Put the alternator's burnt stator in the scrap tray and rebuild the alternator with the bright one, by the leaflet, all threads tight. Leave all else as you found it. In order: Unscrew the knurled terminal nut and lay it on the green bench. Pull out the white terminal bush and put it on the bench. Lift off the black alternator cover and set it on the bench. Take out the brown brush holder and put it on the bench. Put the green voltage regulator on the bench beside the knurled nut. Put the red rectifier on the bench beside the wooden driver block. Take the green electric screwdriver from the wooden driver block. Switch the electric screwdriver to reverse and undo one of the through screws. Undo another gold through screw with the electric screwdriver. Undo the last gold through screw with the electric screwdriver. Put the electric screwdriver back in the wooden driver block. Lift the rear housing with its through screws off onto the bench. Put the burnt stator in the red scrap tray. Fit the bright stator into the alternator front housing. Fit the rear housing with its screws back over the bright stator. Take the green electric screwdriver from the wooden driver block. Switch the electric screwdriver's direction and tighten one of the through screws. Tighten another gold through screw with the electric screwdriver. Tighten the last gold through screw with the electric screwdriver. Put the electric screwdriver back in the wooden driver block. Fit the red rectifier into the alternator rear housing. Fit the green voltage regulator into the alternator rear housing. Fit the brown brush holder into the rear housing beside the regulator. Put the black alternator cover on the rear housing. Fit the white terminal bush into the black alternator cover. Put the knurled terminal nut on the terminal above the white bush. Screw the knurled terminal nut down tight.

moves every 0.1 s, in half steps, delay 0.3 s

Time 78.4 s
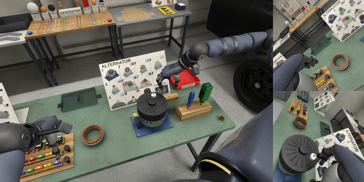C545 R527638391500600499402500518042t515518624i524575625m506576626r490541566l479539559e630586401 L428620314500600500525500403096t515512623i521394624m504394625r487393622l472396602e450582213

R487556504
R503552503
R504540501
R502524499
hold
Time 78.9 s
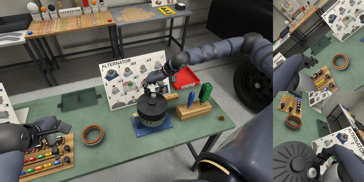C545 R515650392500600500403500524042t515518624i524575625m506576626r490541566l479539559e618592402 L428620314500600500525500403096t515512623i521394624m504394625r487393622l472396602e450582213

hold
hold
Rt501502500i500498500m500498500
Rt501505500i500495500m500495500
hold
Ri500496500m500495500
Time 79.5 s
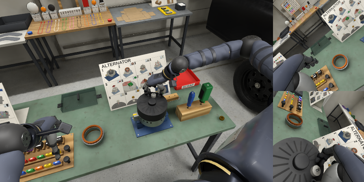C545 R515652392499600500403500524042t514518624i524575625m506575625r490541566l479539559e618594402 L428620314500600500525500403096t515512623i521394624m504394625r487393622l472396602e450582213

Rt500504500i500496500m500495500
Rt500504500i500496500m500495500
Rt500504500i500496500m500495500
Rt500505500i500495500m500495500
Rt500505500i500496500m500495500
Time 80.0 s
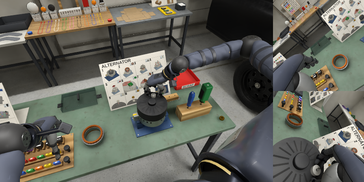C545 R515652392500600500403500524030t515522624i524568625m506567625r490541566l479539559e618594402 L428620314500600500525500403096t515512623i521394624m504394625r487393622l472396602e450582213

Rt500505500i500495500m500495500
Rt500506500i500501500m500501500
Rt500506500
Rt500506500i500502500
Rt501507500
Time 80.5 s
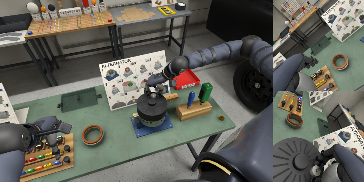C545 R515652392500600500403500524021t515526625i524563626m506562626r490541566l479539559e618594402 L428620314500600500525500403096t515512623i521394624m504394625r487393622l472396602e450582213

Rt501507500
Rt501509497i499495498m500495498
Rt502518494i499490497m500490496r500500497l500500498
Rt503526489i498486495m499487494
Rt503526490i498487496l501500497
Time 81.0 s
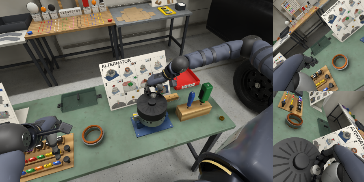C545 R515652392500600500403500524019t515530625i524565626m506564626r490541566l479539559e618594402 L429620314500600500525500403096t515512623i521394624m504394625r487393622l472396602e450582213

Rr500500497
Ri498487496l501501498
Rr500500497l500500498
hold
R501502502r500501497l500500498
R501488502
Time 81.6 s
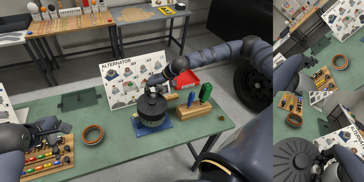C545 R515652392500600500403500524016t515532624i524564625m505562625r490541560l479540555e618594402 L428620314500600500525500403096t515512623i521394624m504394625r487393622l472396602e450582213

R501470502i498486496r500501497l501501498
R497446497t502523491i498487496m501490496l500501498e499464504
R494434487r500501498e493462504
R480456454t502525491i498486496m500489496l500501499e470480503
R467492420t502519494i498489497m499491497r500501499l500501499
R457510402t502517494i498490497m499492497
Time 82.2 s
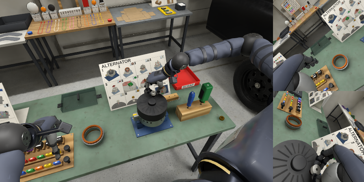C545 R515644391499600500403500524016t514532624i524564625m506562625r490542557l478541552e617588403 L428620314500600500525500403096t515512623i521394624m504394625r487393622l472396602e450582213

R456514398
R457516400
R459520401e411520480
R463534407e413526473
R465552414e422538468
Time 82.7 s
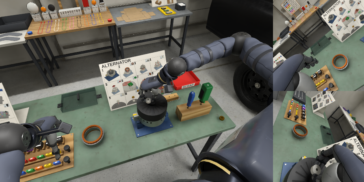C545 R505643369500600500403500524016t514532624i524564625m506562625r490543556l478542551e598592401 L428621314500600500525500403096t515512623i521394624m504394625r487393622l472396602e450582213

R472574431500500500500e441552467
R480592452e462560469
R490602474t503520493i498489496m500491496e484564473
R497608490t503523492i498488496m500490496e500564477
R501610498t504525490i498486495m500489495e506562477
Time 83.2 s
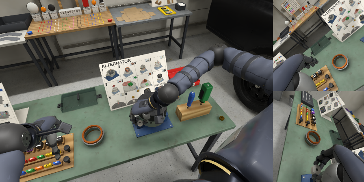C545 R496657346500600500403500524016t514532624i524564625m506562625r490543556l478542551e580603393 L428621314500600500525500403096t515512623i521394624m504394625r487393622l472396602e450582213

R502606499e508558477
R502590499e508550477
R502572499t504524491e505538480
R502552499
R501534502t503519494i498489497m500492497
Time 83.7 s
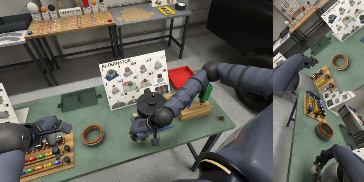C545 R495686344500600500403500524016t514532624i524564625m506562625r490543556l478542551e580619387 L428620314500600500525500403096t515512623i521394624m504394625r487393622l472396602e450582213

R501518502t502517495i499490497m500493497
hold
Rt503520493i498489497m500492497
Rt503523491i498488496m500491496
Rt503521493i498489497m500492497
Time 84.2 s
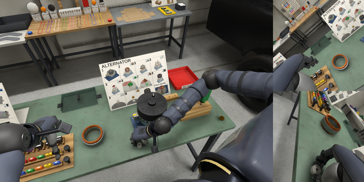C545 R495696344500600500403500524016t514531624i524564625m506562625r490543556l478542551e581623384 L428620314500600500525500403096t515512623i521394624m504394625r487393622l472396602e450581213

Rt501509498i500495499m500496499
Rt500499500i500501500m500501500
Rt500498500i500502500m500502500
Rt500497500i500503500m500503500
R502502499t500496500i500504500m500504500
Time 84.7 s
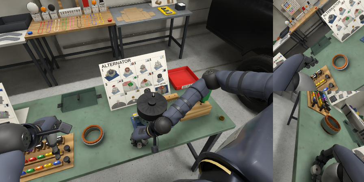C545 R495696344500600500403500524017t514531624i524564625m506562625r490543556l478542551e581623384 L428620314500600500525500403096t515512623i521394624m504394625r487393622l472396602e450581213

Rt501490500i500510500m500510500r500500503l500499503
Rt501483500i500516500m500517500r500499504
Rt501486500i500512500r500498507l501498506
Rl501499504
Rr500500504l500500503
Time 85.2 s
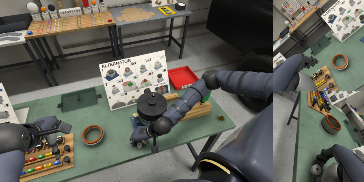C545 R495697344500600500403500524034t514523625i524573626m506571625r490543557l478541552e581623384 L428620314500600500525500403096t515512623i521394624m504394625r487393622l472396602e450582213

Rr500500502l500500502
Rr500500502
hold
R500498500r500500502l501500501
R500486500r500499501
R500470500
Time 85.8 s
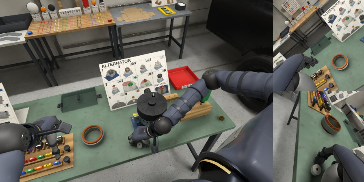C545 R495697344500600500403500524056t515511624i524582625m506582625r490541565l478540558e581623384 L428620314500600500525500403096t515512623i521394624m504394625r487393622l472396602e450581213

R500446500l500499501
R500422500e494456523
R500406500e491446526
R500402500e492444523
R502400506e496442522
